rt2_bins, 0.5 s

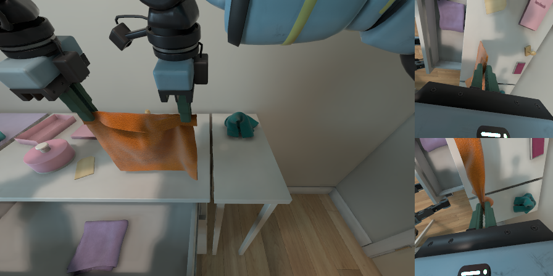R 487 44 1071, 17 0 -98, 98 -1 17, 7. L 487 243 1074, 18 0 -98, 98 0 18, 8. Base. Head 0 42. Camera 221 0 1244, 74 0 -67, 0 -100 0

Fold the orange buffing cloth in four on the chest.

0 121 128 100 129 124 128 238 121 128 100 128 125 128 237 128 128 128 128 128
